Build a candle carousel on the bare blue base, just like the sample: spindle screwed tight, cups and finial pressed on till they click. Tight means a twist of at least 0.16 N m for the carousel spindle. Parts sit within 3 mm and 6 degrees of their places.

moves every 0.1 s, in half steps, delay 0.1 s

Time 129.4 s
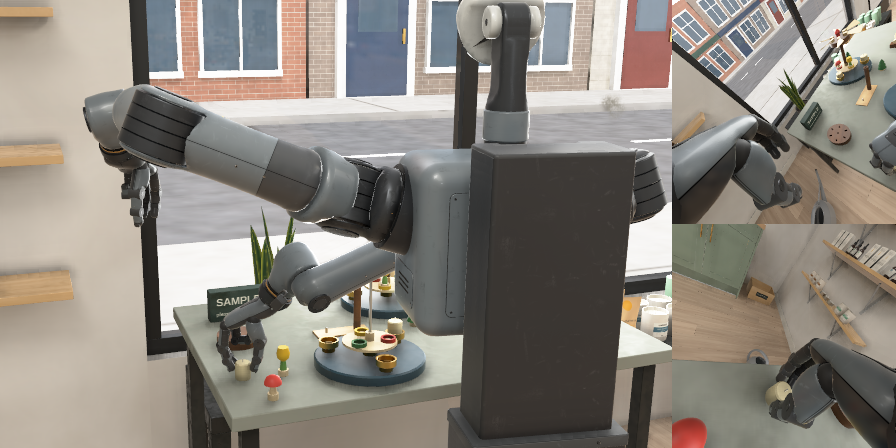C514 R455659621500600500404500527024t517525624i525565625m506566624r487540566e565584623 L410588627500600500492500400048t517485624i526421625m506421625r487460567e443534523

Rt501512497r500500497
Ri499493498m500495498r500500497
Rr500500497
Rm500495499r500500497
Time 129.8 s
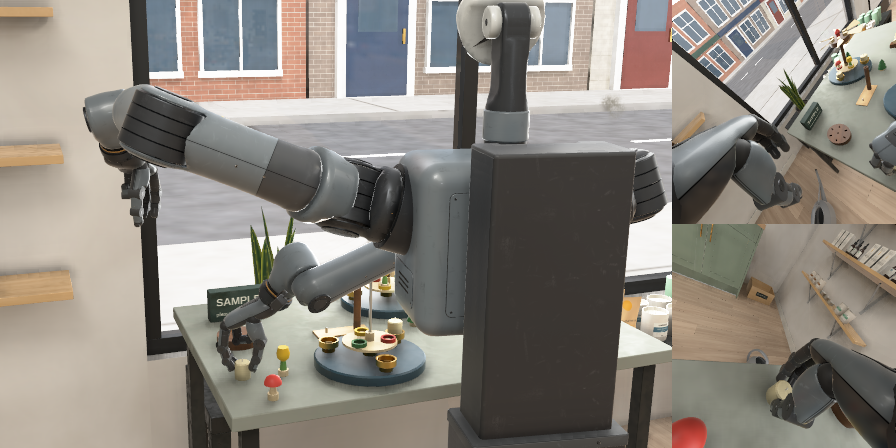C514 R455659621500600500404500527023t517527623i525566625m506566624r487540562e565584623 L410588627500600500492500400048t517485624i526421625m506421625r487460567e443534523

R502498499
R502484499r500501497
R502464503500502500500
R514442512500514500500e517468525
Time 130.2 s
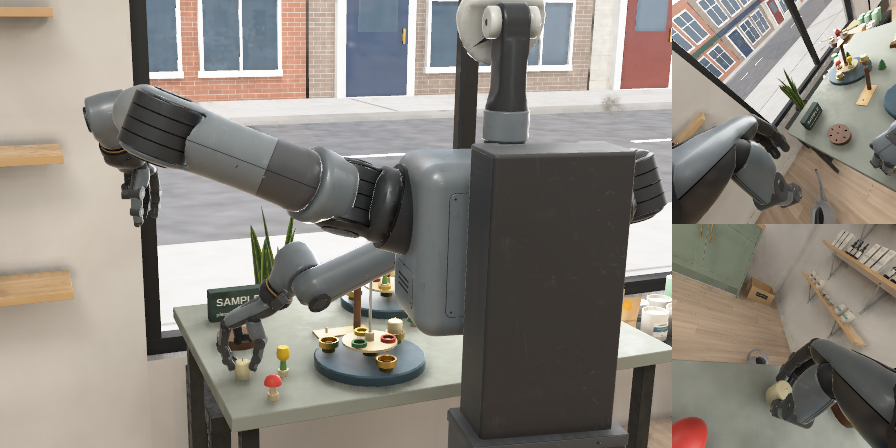C514 R455657621500600500404500527023t517527623i525565625m506566624r487541559e566583625 L410588627500600500492500400048t517485624i526421625m506421625r487460567e443534523

R530428522500530500500r500501498e525444536
R549424538500546500500e536442540 L502498499
R566428550500558500500e545458539
R580444555499564498500e551476534
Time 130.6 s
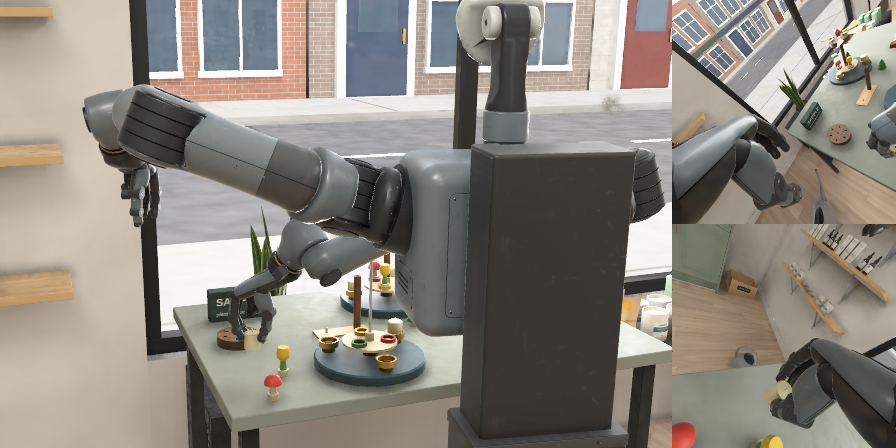C514 R463642628500600500414500551023t517527623i525565625m506566624r487542556e574572633 L410588626500600500492500400048t517485624i526421625m506421625r487460567e443534523

R587462551499566498500e549484528 L501500502e497506500
R594484547499564498500e552492525
R596502540500558497500e550512519 L500500500
R586520530500546497500e548528513
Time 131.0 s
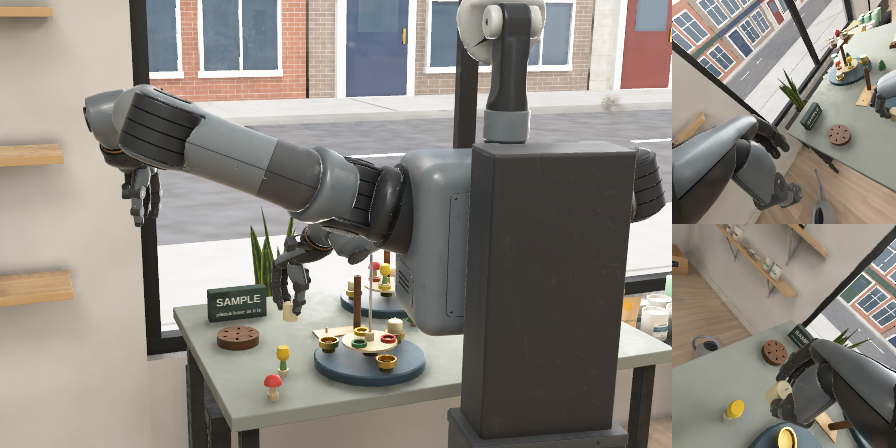C514 R482635638499600500447500585023t517527623i525565625m506566624r487542556e586572639 L410588627500600500492500400048t517485624i526421625m506421625r487460567e443535523

R566532520500530497500
R539532511500516497500
R516524505
R506516501
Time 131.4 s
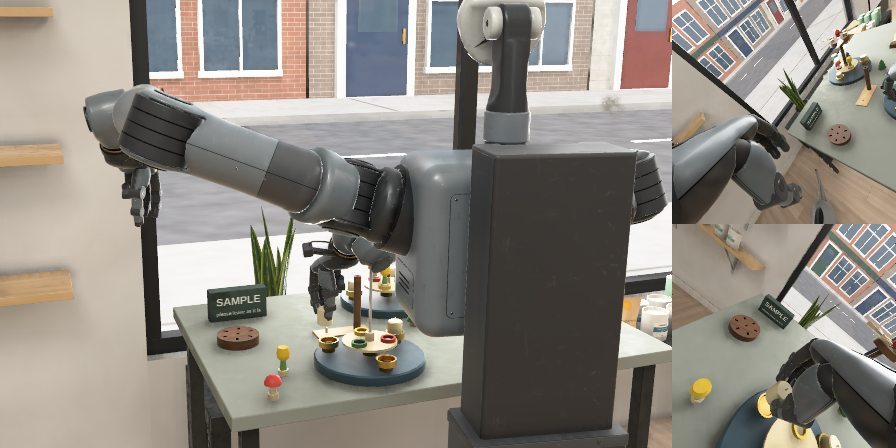C514 R494641642500600500464500593023t517527623i525565625m506566624r487542556e591576640 L410588627500600500492500400048t517485624i526421625m506421625r487460567e443535523

R503508500 L499500498
R502504499
hold
R500500500
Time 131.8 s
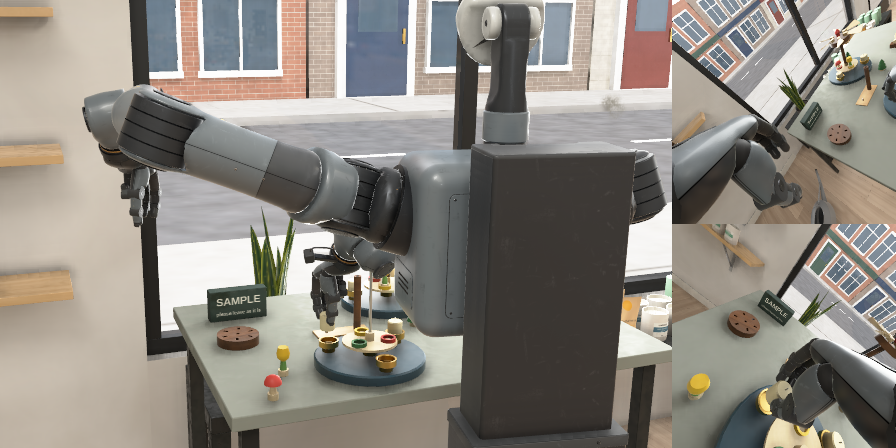C514 R495642642500600500464500593023t517527623i525565625m506566624r487542556e591577640 L410588626500600500492500400048t517485624i526421625m506421625r487460567e443535522

hold
hold
hold
R501512502
R504524505502500499500 L501500502
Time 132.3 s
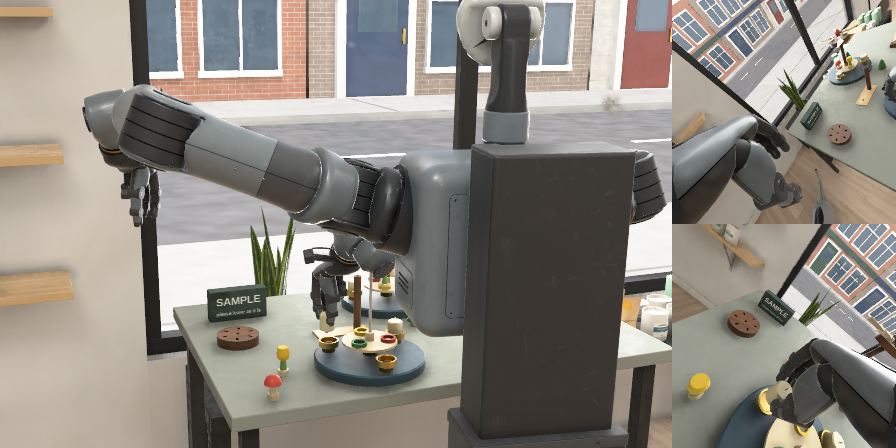C514 R495643642500600500464500593023t517527623i525565625m506566624r487542556e591577639 L410588626500600500492500400048t517485624i526421625m506421625r487460567e443535522

R504524505 L501500502
R501518502
R500518500
R502520499
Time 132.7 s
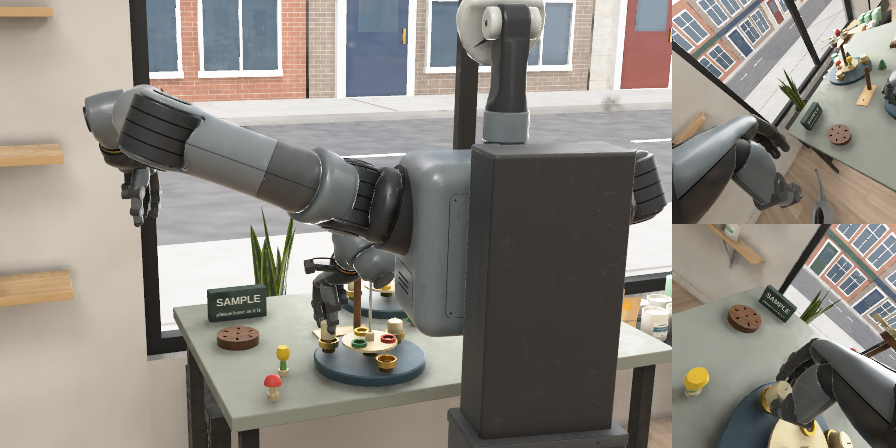C514 R495648643501600501464500593023t517527623i525565625m506566624r487542556e591579639 L410588627500600500492500400048t517485624i526421625m506421625r487460567e443535523

R502516499
R500512500
hold
hold
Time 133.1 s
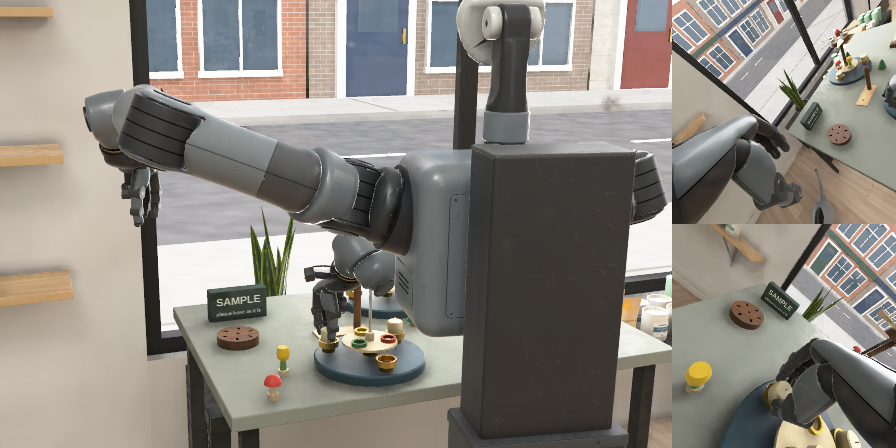C514 R495650643501600501464500593023t516526623i525565624m506566624r487542556e591581638 L410588627500600500492500400048t517485624i526421625m506421625r487460567e443535523

Rt501509498i500495499r500501500 L499500498
R500500500t500503500i500498500m500499500r500501500
Rt500499500i500501500m500501500r500499500 L500500500
Rt500499500i500501500m500501500r500499500
R500500500t500498500i500502500m500502500
Rt500498500i500502500m500503500
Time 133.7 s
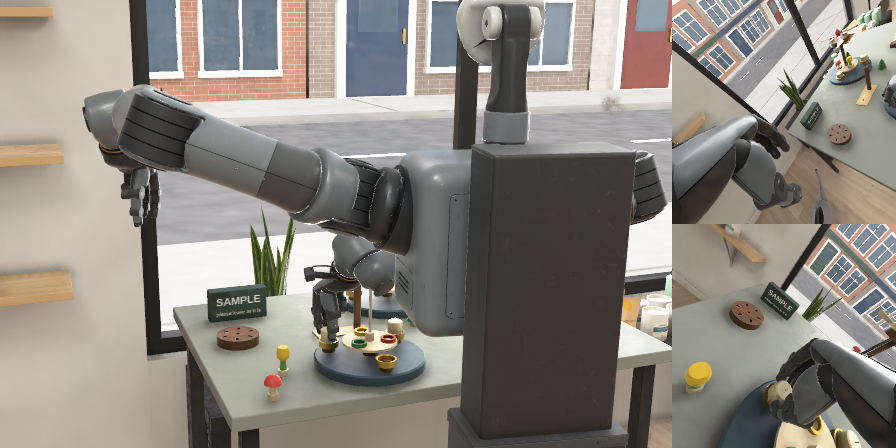C514 R495650643501600501464500593027t516524623i525567625m506567625r487542556e591581638 L410588627500600500492500400048t517485624i526421625m506421625r487460567e443535522

Rt500495500i501506500m500506500r500500502
Rr500499505
Rr500499507
Rt501499500i500502500r500498506
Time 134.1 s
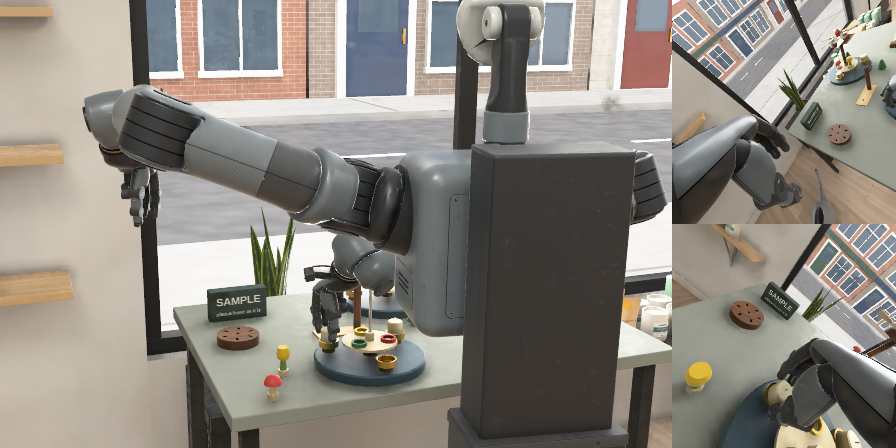C514 R495650643501600501464500593037t516520623i526573625m506573625r487541561e591581638 L410588627500600500492500400048t517485624i526421625m506421625r487460567e443535522

R500490500r500499505
R500474500
R500454500e503470508
R503436500r500500501
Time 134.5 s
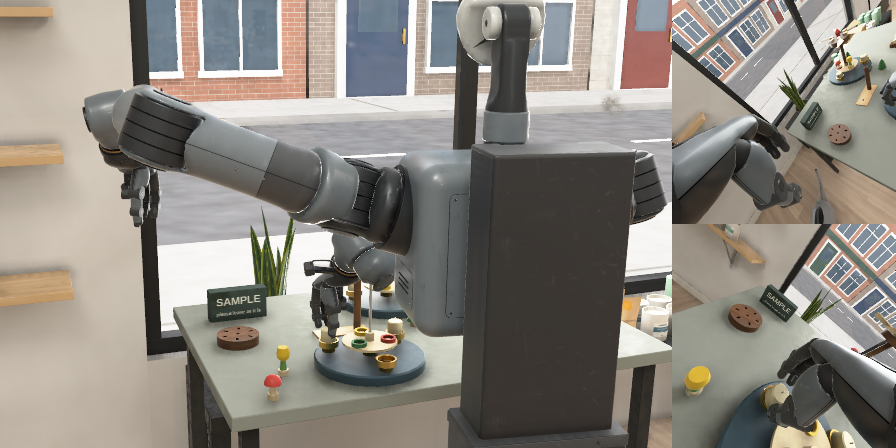C514 R495645643501600501464500593037t517520623i526574625m506573625r487540566e591578639 L410588627500600500492500400048t517485624i526421625m506421625r487460567e443535522

R502414499
R502396499
R500386497e503446508
R499382496e499440506
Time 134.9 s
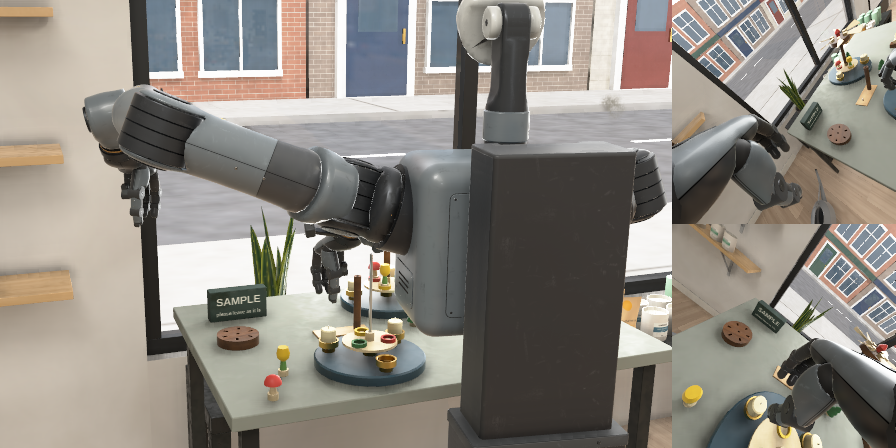C514 R495624643500600501464499593037t517520623i526574625m506573625r487540566e593568641 L410588627500600500492500400048t517485624i526421625m506421625r487460567e443535523

R498380497 Le502498499
R499380498
R500388500
R502402499
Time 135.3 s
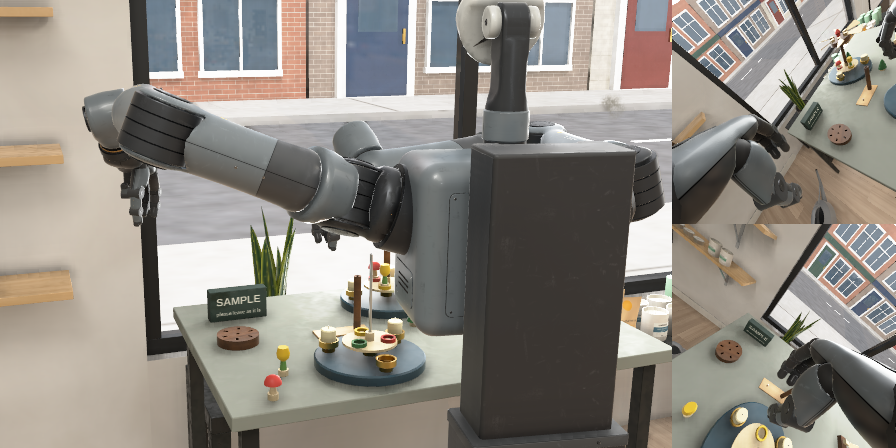C514 R495598642501600501464499593037t517520623i526574625m506573625r487540566e592556641 L410588626500600500492500400048t517485624i526421625m506421625r487460567e443535523

R502422499
R500448500
R499472498
hold
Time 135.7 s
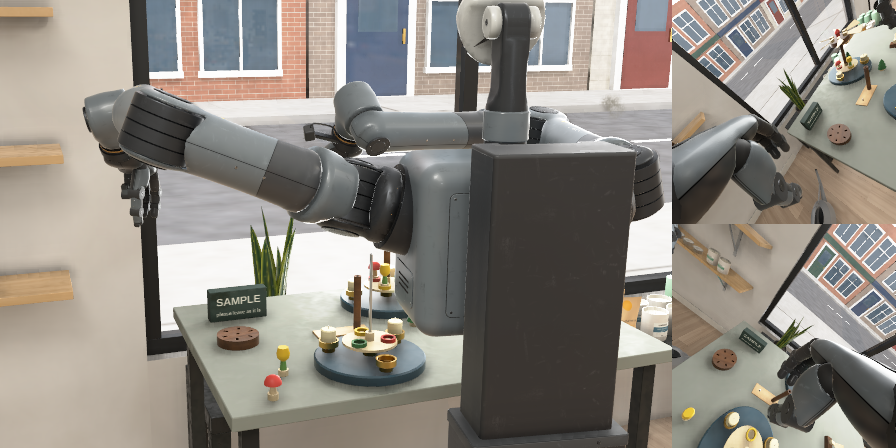C514 R494586642501600501465500594037t517520623i526574625m506573625r487540566e591551640 L410588626500600500492500400048t517485624i526421625m506421625r487460567e443535523

hold
hold
R501500502500498500500
R508500504497496500500
R519500511492494496500
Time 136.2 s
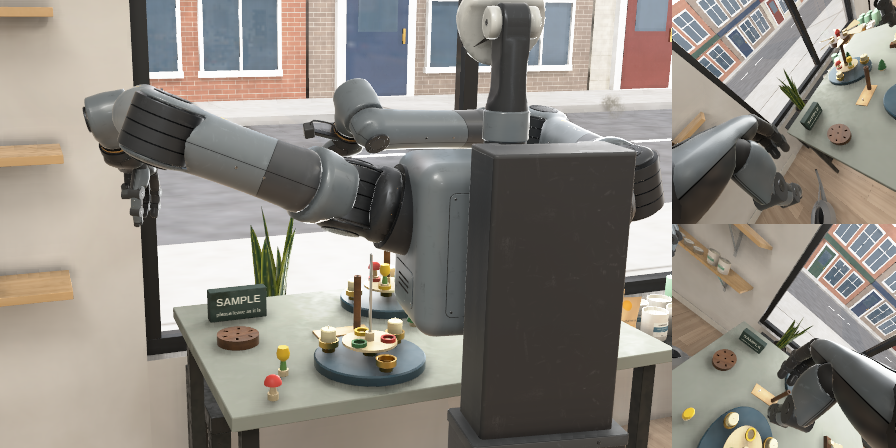C514 R495586642501600501464500593037t517520623i526574625m506573625r487540566e592551641 L410588627500600500492500400048t517485624i526421625m506421625r487460567e443535523

R532500518488492494500e526516508
R544502524482486493500e544526511
R558502529477480493500e554532511
R571502534475476494500e569536510
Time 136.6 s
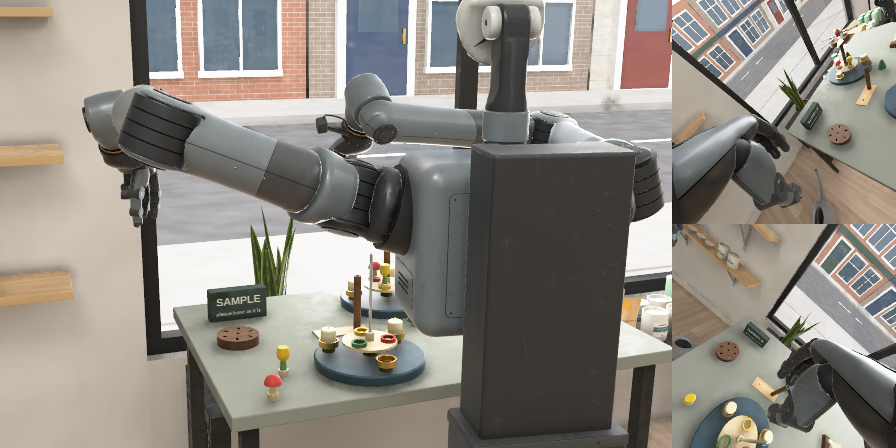C514 R502586646506599490456512589037t517520623i526574625m506573625r487540566e601556643 L410588626500600500492500400048t517485624i526421625m506421625r487460567e443535523

R584502537474472495500e578540506 Le498500501
R596502540473468498500e586544500 L503500500
R608504538474462502500e592550492
R619504537478458507500
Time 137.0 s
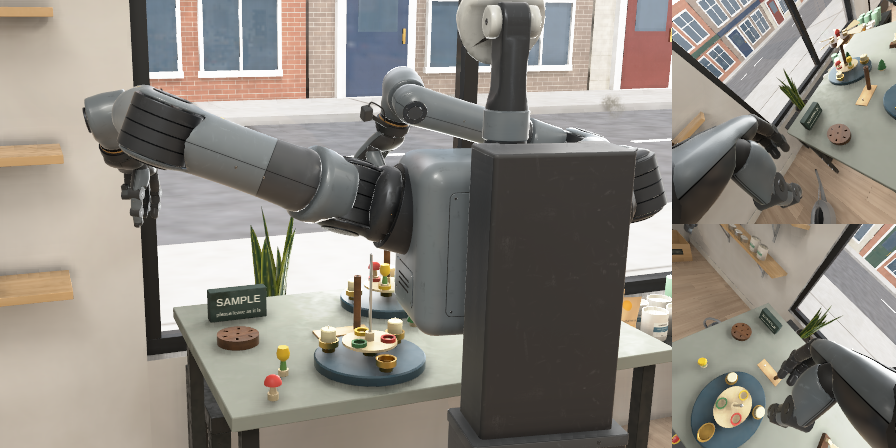C514 R521587653512595473438529573037t517520623i526574625m506573625r487540566e620566643 L410588627500600500492500400048t517485624i526421625m506421625r487460567e443535523

R628506533480456510500
R634506526485454514500
R635506518493452518500
R634506510499454518500 L499500498
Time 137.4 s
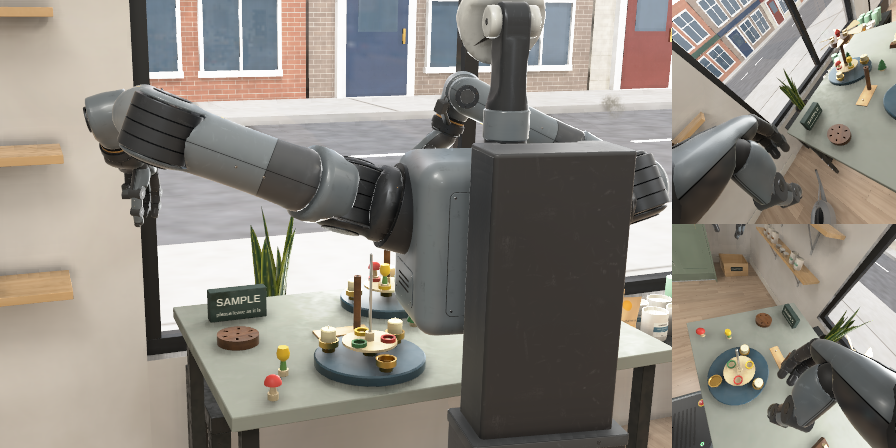C514 R549588659514593465415529544037t517520623i526574625m506573625r487540566e643574635 L410588627500600500492500400048t517485624i526421625m506421625r487460567e443535523

R631504500505454519500
R624502493507454520500e586508434
R613500486511456517500e579494432
R600496479515458516500e570486431
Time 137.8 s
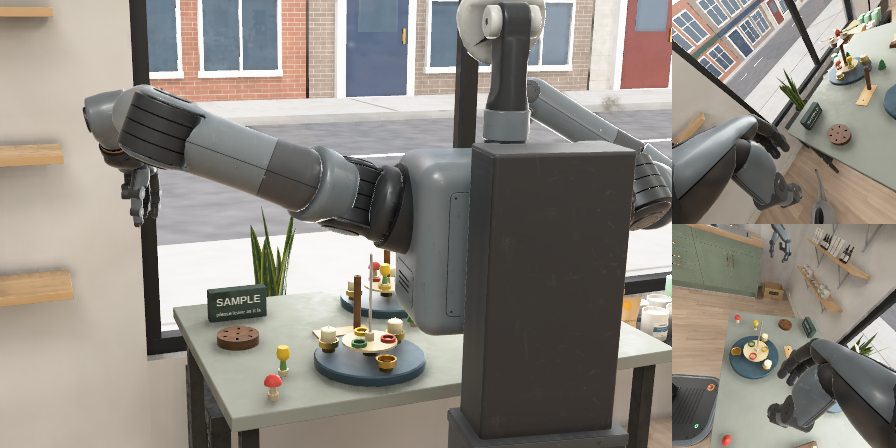C514 R577589659509596474402513514037t517520623i526574625m506573625r487540566e663577620 L410588627500600500492500400048t517485624i526421625m506421625r487460567e443535523

R585494475518460514500e560480434
R571492474519462511500e548474441
R556490475516464508500e536470452
R543492474513468507500e527472459
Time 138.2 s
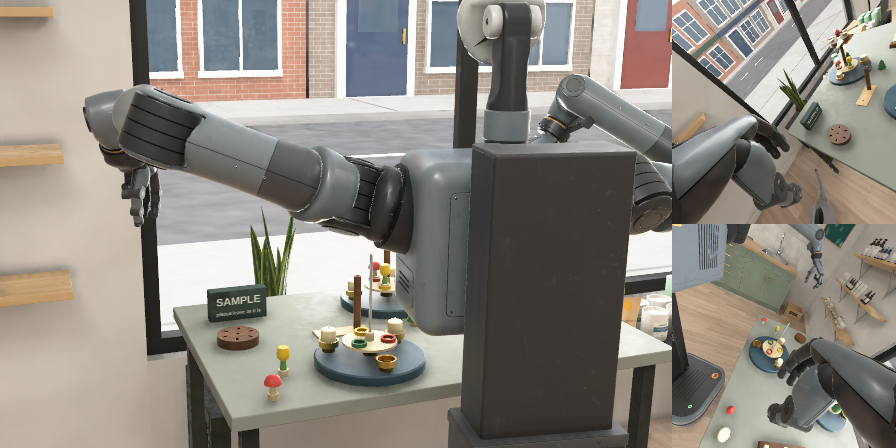C514 R594587655504599490401502486037t517520623i526574625m506573625r487540566e674571607 L410588627500600500492500400048t517485624i526421625m506421625r487460567e443535523

R531492478512474506500e522476463
R522492483510480503500e515476473 L500498500e502496499
R516496485507484502500e511484481
R508498491504490502500e504492489 Le500506500
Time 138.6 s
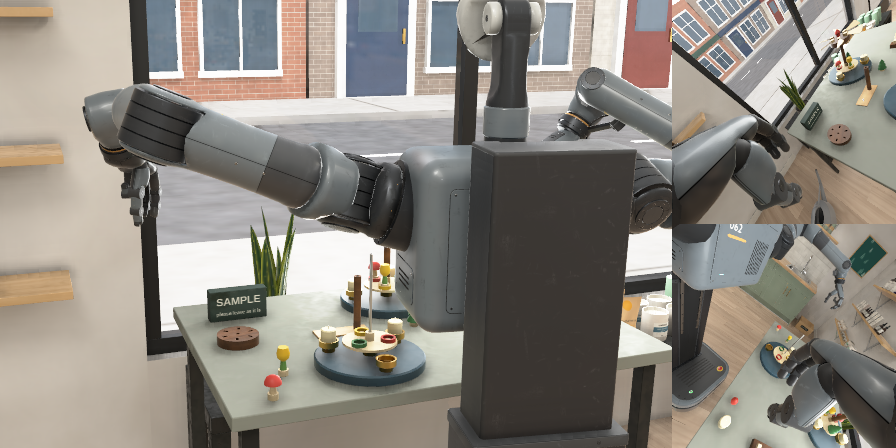C514 R600586651501600499405500468037t517520623i526574625m506573625r487540566e678567600 L410588626500600500492500400048t517485624i526421625m506421625r487460567e443536522

R505496496e504494495 L500498503
Re502494496
hold
hold
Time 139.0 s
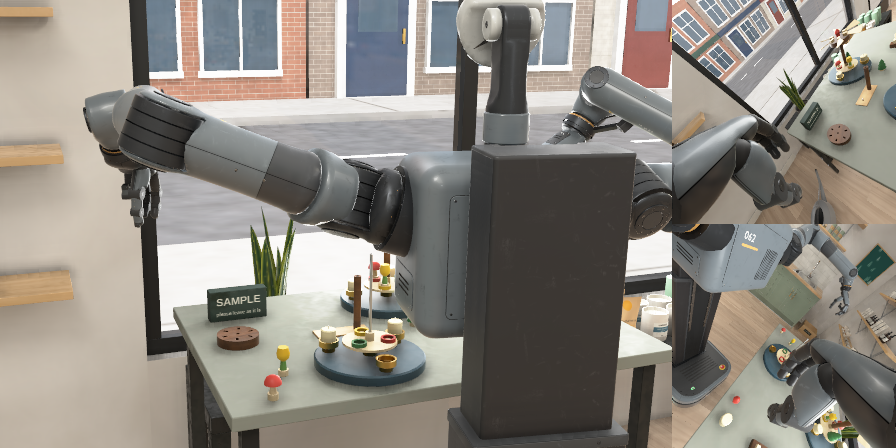C514 R601585650500600500406500465037t517520623i526574625m506573625r487540566e678566599 L410588627500600500492500400048t517485624i526421625m506421625r487460567e443535523

hold
hold
R500516500t500497500i500503500m500504500
R501536502t500496500i500505500m500505500
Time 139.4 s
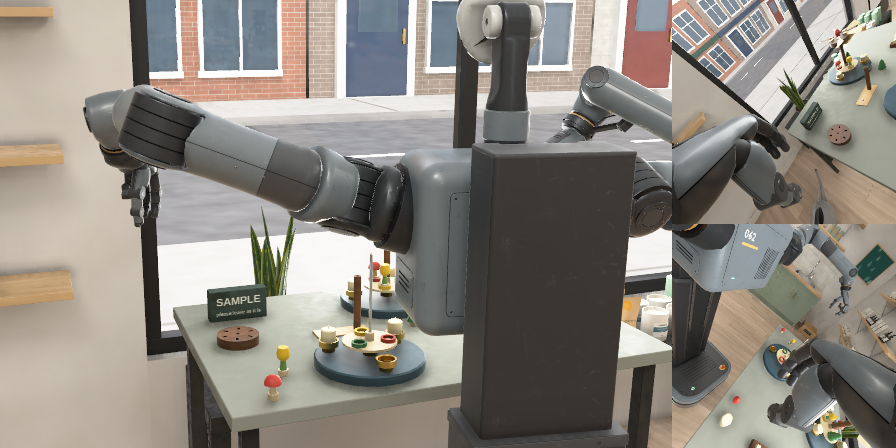C514 R601586650500600500406500465038t517520623i526574625m506573625r487540566e678566599 L410588627500600500492500400048t517485624i526421625m506421625r487460567e443535523

R503562500
R500584500500498500500i500502500 L499498498
R499604498e505528484
R502618499e504532482 L500500500
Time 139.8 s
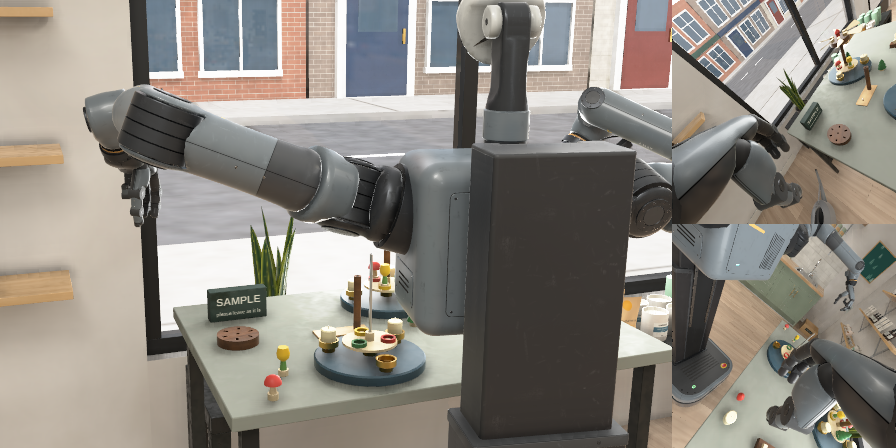C514 R601601650500600500407500465046t517516623i526578625m506578625r487540566e679572596 L410588626500600500492500400048t517485624i526421625m506421625r487460567e443535523

R503622498e502534483
R502622496
R505620496
R503614498500500500500
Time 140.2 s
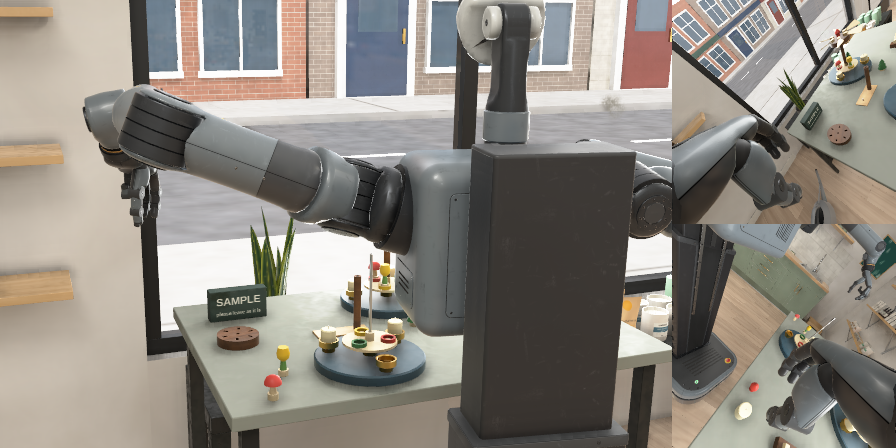C514 R602628649500600500407500464046t517516623i526578625m506578625r487540566e679580593 L410588627500600500492500400048t517485624i526421625m506421625r487460567e443535523

R502598499
R500576500
R499548498
R500528500
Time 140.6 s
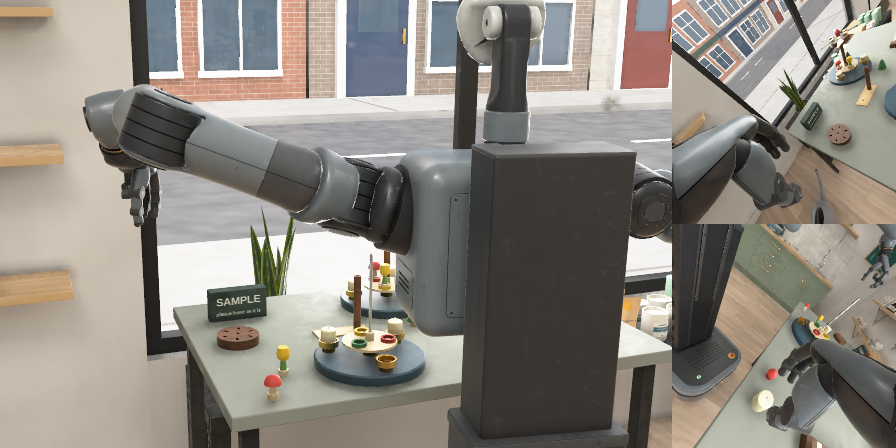C514 R602648649500600499407500464046t517516623i526578625m506578625r487540566e677588592 L410588627500600500492500400048t517485624i526421625m506421625r487460567e443535523

R500514500
R500506500
hold
hold
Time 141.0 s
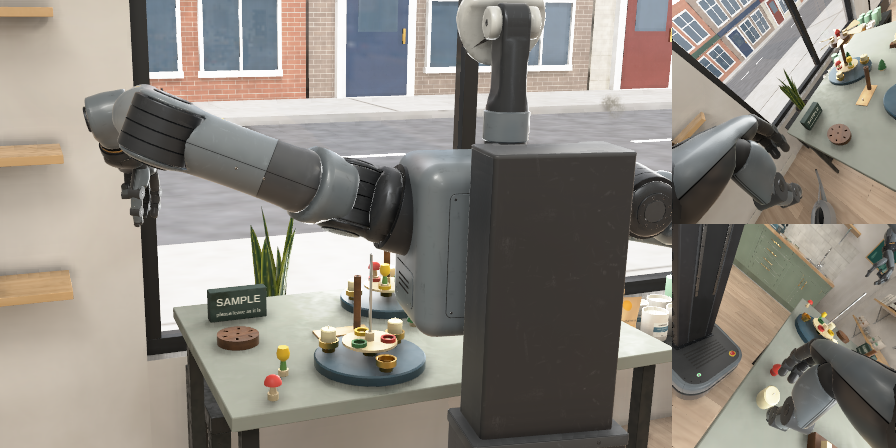C514 R602650648500600500407500464046t517516623i526578625m506578625r487540566e677589592 L410588627500600500492500400048t517485624i526421625m506421625r487460567e443535523

R500500500
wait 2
R499518498t500503500i500497500m500497500
R498534497t500505500i500495500m500495500
R498536497t500505500i500495500m500495500
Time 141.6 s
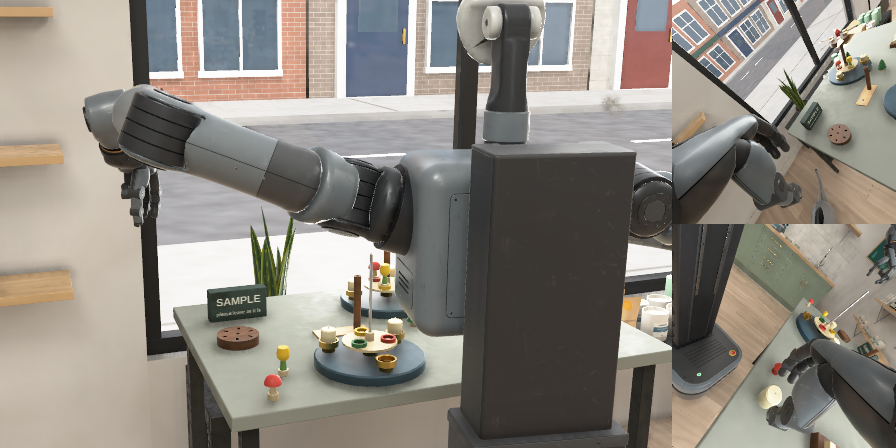C514 R602654648500600500407500464041t517518623i526576625m506576625r487540566e677591592 L410588627500600500492500400048t517485624i526421625m506421625r487460567e443535523

R499528498t500504500i499495500m500495500
R502520499t500504500i499494500m500495500
R502512499i499494500m500495500
Rt500504500i499494500m500495500
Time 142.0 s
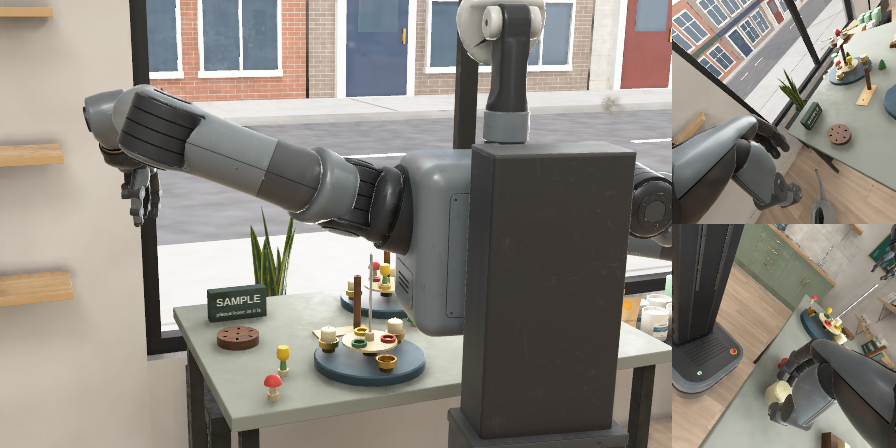C514 R602659648500600500407500464030t517523624i525569625m506569625r487540566e676593592 L410588627500600500492500400048t517485624i526421625m506421625r487460567e443535523

Rt500504500i499494500m500495500
R500500500t500504500i499494500m500495500
Rt500499500i500499500m500495500
Rt500504499i500497499m500499499
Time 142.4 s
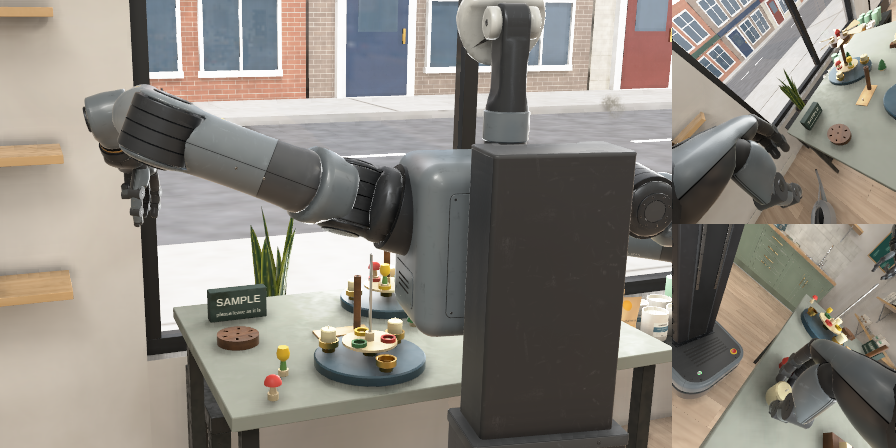C514 R602659648500600500407500464024t517524624i525565625m506565625r487540566e676593592 L410588627500600500492500400048t517485624i526421625m506421625r487460567e443535523

Rt501510498i500495498m500498498r500501498
Rt501513497m500497498r500500497
Rt501509498m500497499
Rr500500497
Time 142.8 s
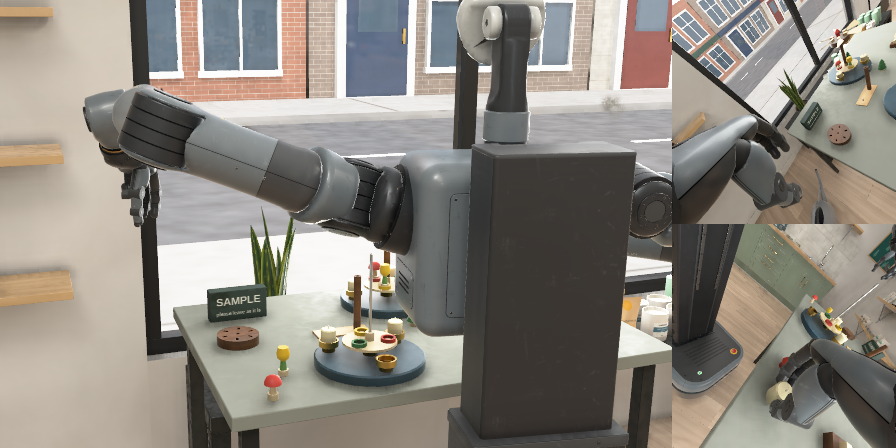C514 R602659648500600500407500464023t517525623i525565625m506565624r487540564e676593592 L410588627500600500492500400048t517485624i526421625m506421625r487460567e443535523

Rr500500497
R500498500r500500497
R500484500t501509498r500500497
R497468500
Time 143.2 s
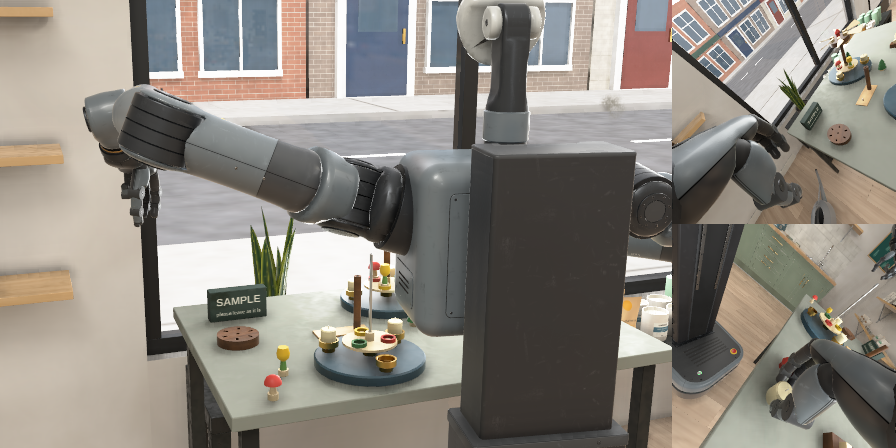C514 R602658648500600500407500464023t517525623i525565625m506565624r487540560e676592592 L410588627500600500492500400048t517485624i526421625m506421625r487460567e443535523

R485450494500498500500i500494498m500496498r500501497
R469440489500496500500t501510498
R441440479500492500500
R417444471500490500500m500496499r500501499
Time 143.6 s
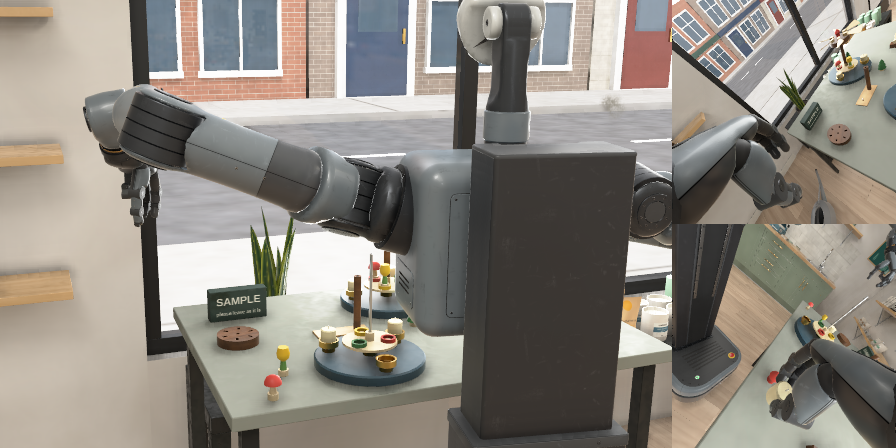C514 R595646645500600500408500461023t517525623i525564624m506565624r487541557e676590594 L410588627500600500492500400048t517485624i526421625m506421625r487460567e443535523

R400454466500488500500
R394464463498486501500t501511498r500502499
R391472463498486501500
R390476461501484502500
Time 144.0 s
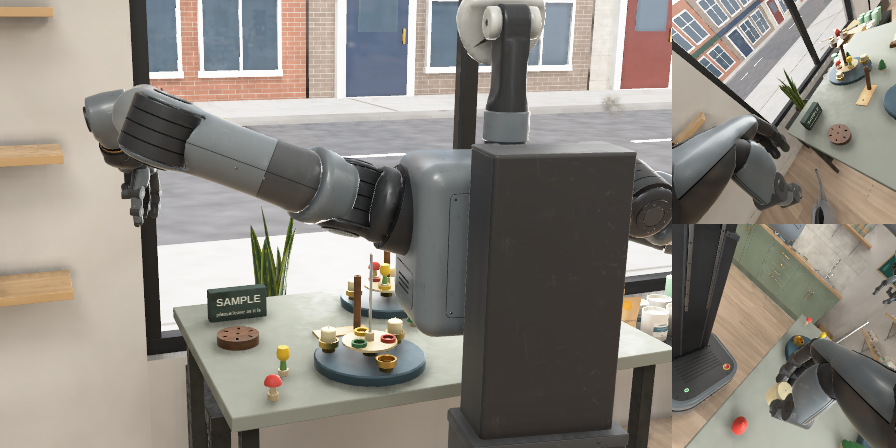C514 R572638637500600499412500452023t517526623i525564624m506565624r486543556e667596606 L410588627500600500492500400048t517485624i526421625m506421625r487460567e443535523

R388478460501484502500t501511497i499493498m500495498
R388482460498486501500
R387488461498486501500
R387492461501486502500
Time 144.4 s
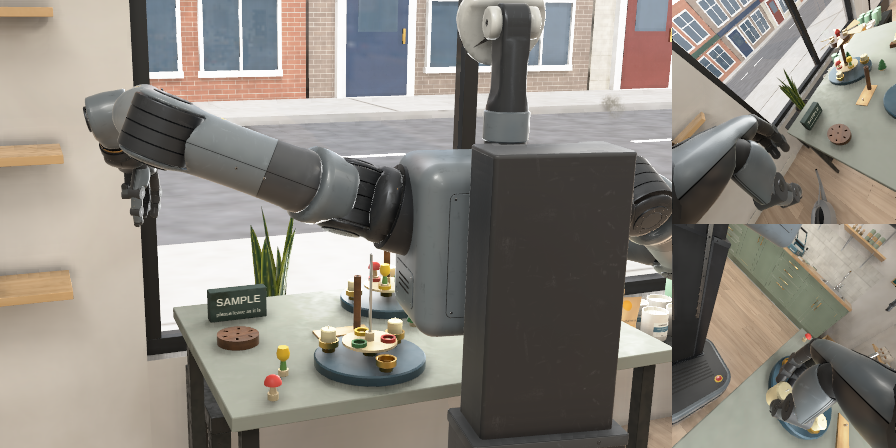C514 R548634629501600499418500442022t517526623i525564624m506565624r486543556e648603620 L410588627500600500492500400048t517485624i526421625m506421625r487460567e443535523

R391500460501488502500
R399512464500490503500
R422526471500492503500
R448534482500494503500
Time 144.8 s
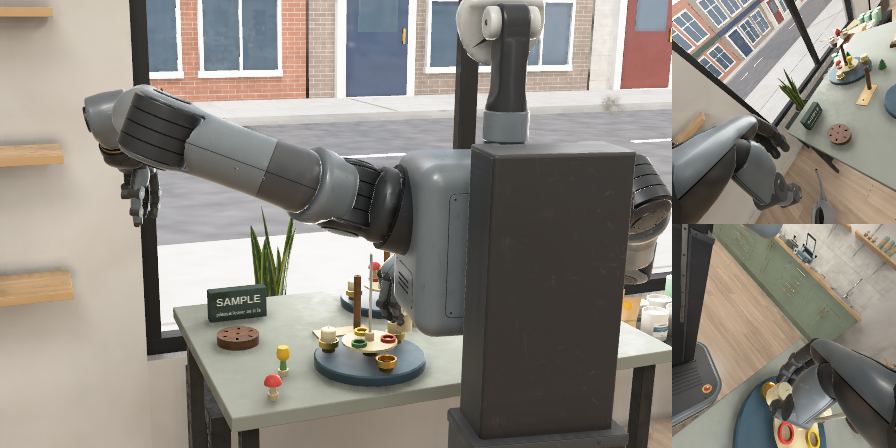C514 R527637621501600500424501435022t517526623i525564624m506565624r486543556e629606627 L410588627500600500492500400048t517485624i526421625m506421625r487460567e443535523

R474532492
R490524497
R499514498
R500508500
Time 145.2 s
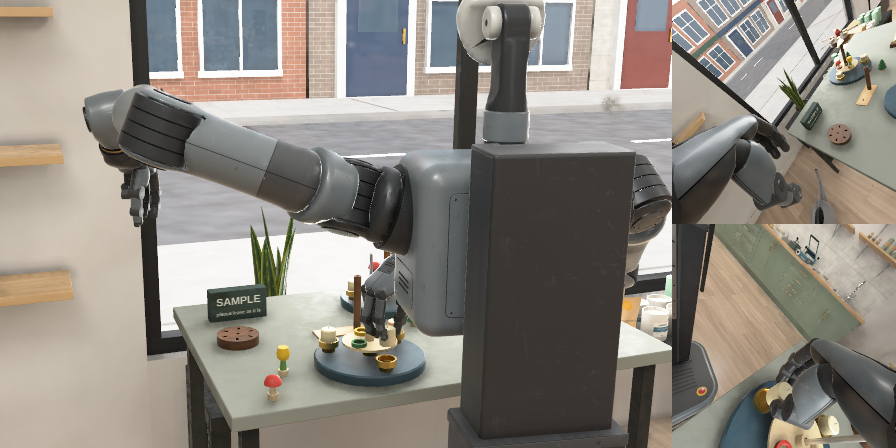C514 R523642620500600500424500435022t517526623i525564624m506565624r486543556e626608626 L410588627500600500492500400048t517485624i526421625m506421625r487460567e443535523

hold
hold
hold
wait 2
R500512497500498503500
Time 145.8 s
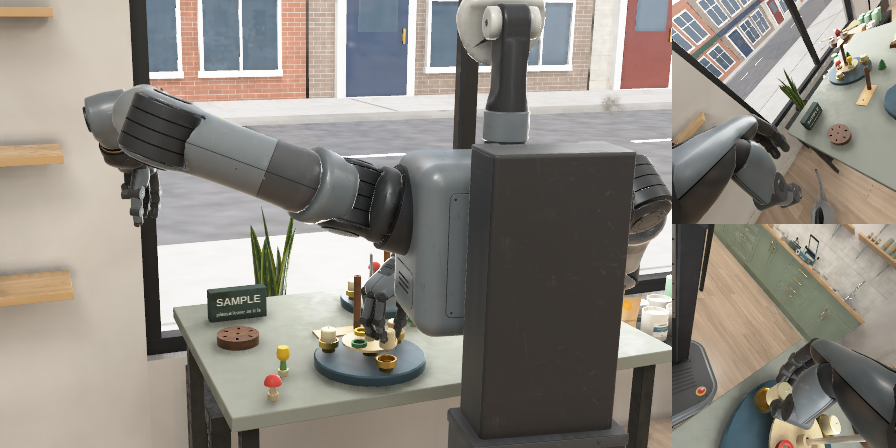C514 R523642620500600500424500435022t517526623i525564624m506565624r486543556e626609626 L410588627500600500492500400048t517485624i526421625m506421625r487460567e443535523

R502524493499498506500
R504524495501500504500
R502518499
R500518500
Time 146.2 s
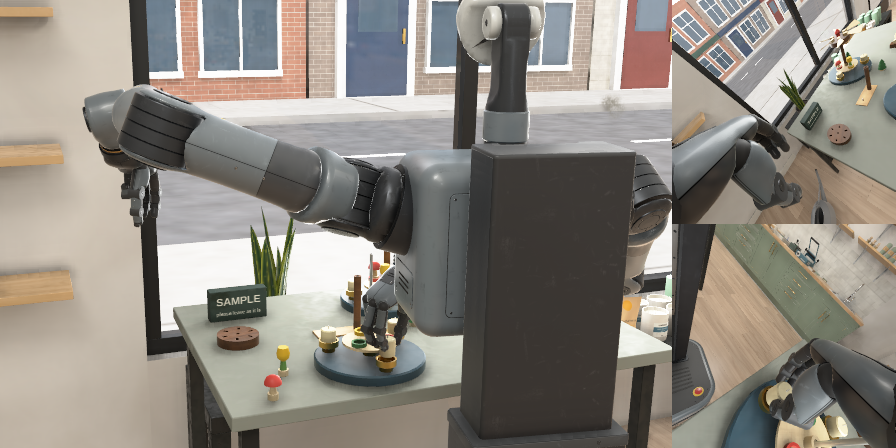C514 R523647619497600500425498434022t517526623i525564624m506565624r486543556e627610624 L410588627500600500492500400048t517485624i526421625m506421625r487460567e443535523

R500520500
R500516500
R501514502
hold
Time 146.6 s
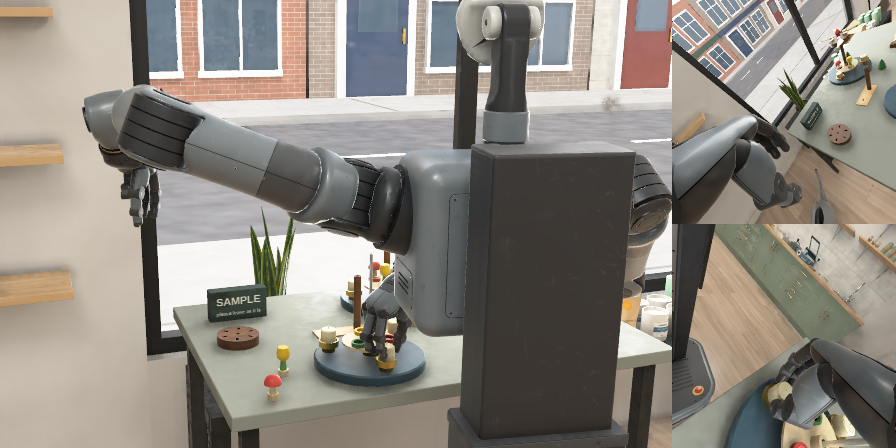C514 R523650619497600500425498434022t517526623i525564624m506565624r486543556e627612623 L410588626500600500492500400048t517485624i526421625m506421625r487460567e443535523

hold
L501500502
hold
Rt501508498i500496499m500496499
Rt500503500i500499500m500499500
R503500500t500499500i500501500m500501500
Rt500499500i500501500m500501500
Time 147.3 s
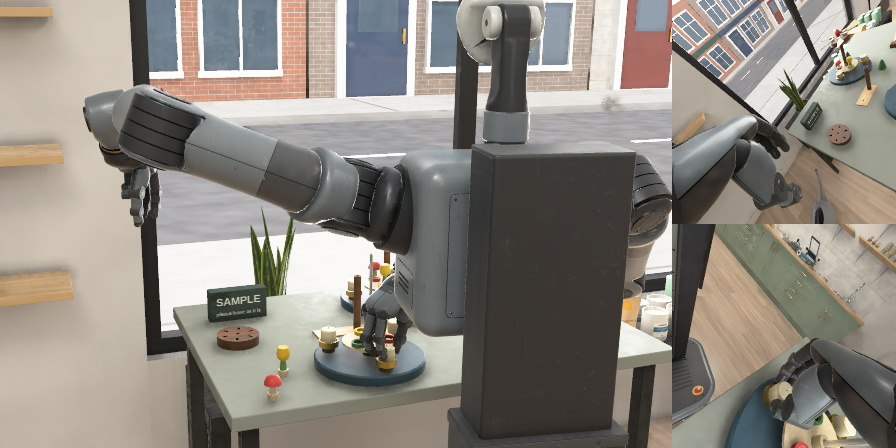C514 R523650619497600500425498434024t517525623i525565625m506566624r486543556e628611623 L410588627500600500492500400048t517485624i526421625m506421625r487460567e443535523

Rt500498500i500502500m500502500
Rt500497500i500502500m500502500
R500500500t500495500i501507500m500506500r500499502
Rt500497500i501507500m500506500r500499505
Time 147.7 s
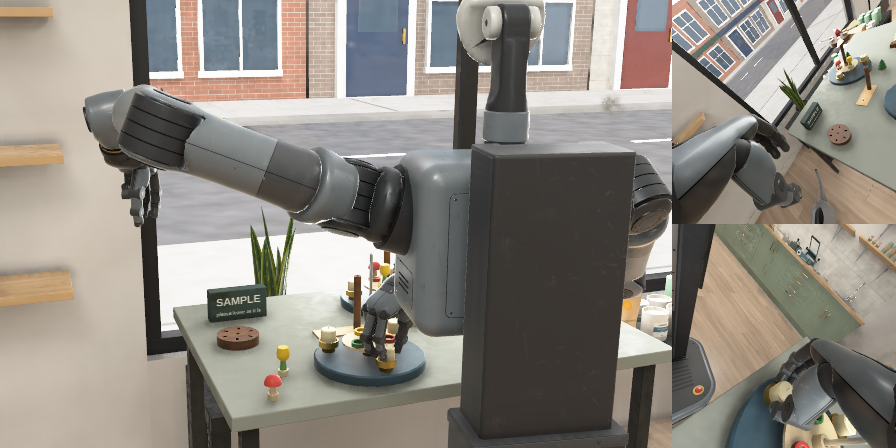C514 R523651619497600500425498434031t517522623i525569625m506570625r486543557e628612623 L410588627500600500492500400048t517485624i526421625m506421625r487460567e443535523

Rt500498500m500504500r500499505 L499500498
Rt500501500i500501500m500499500r500499505
R500490500i500499500m500498500r500499505
R500474500m500499500r500499504
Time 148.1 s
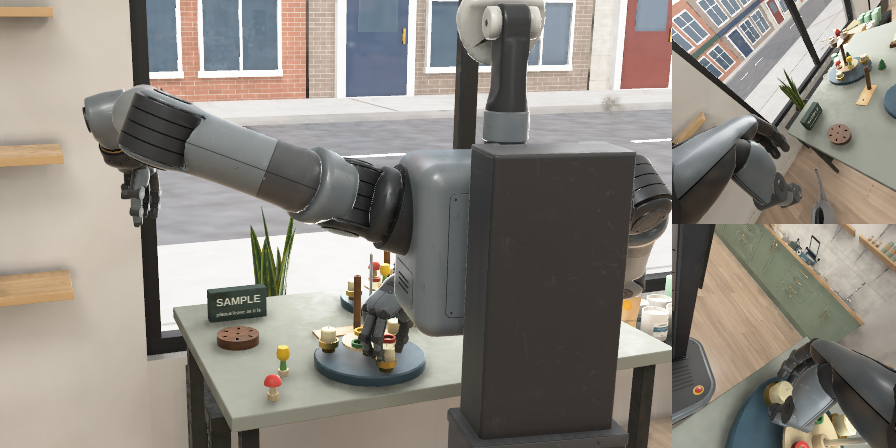C514 R523650619497600500425498434035t517521623i526573625m506572625r487541563e628611624 L410588627500600500492500400048t517485624i526421625m506421625r487460567e443535523

R501458502r500499503
R504444502
R515450516500502500500
R530468532501504502500r500500501
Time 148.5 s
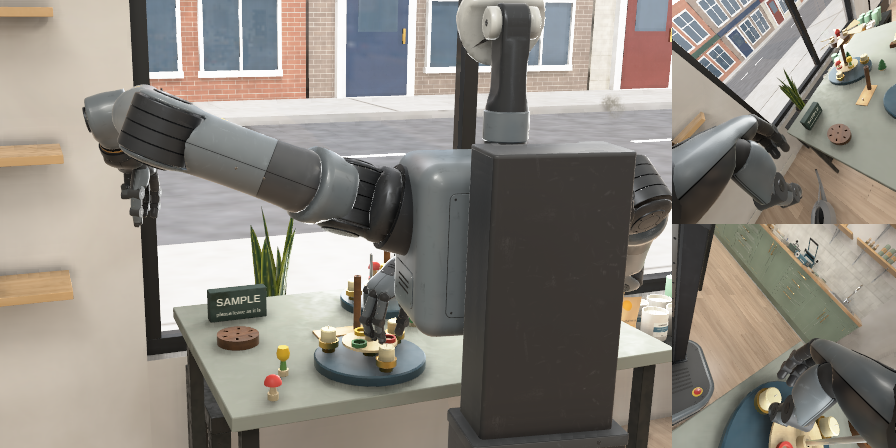C514 R524639620497600500424498435034t517522623i526572625m506572625r487540566e628608626 L410588626500600500492500400048t517485624i526421625m506421625r487460567e443535523

R544488557502506503500
R551502579504510502500 L503498500
R552506597505514504500
R544506607508516504500 L501500502
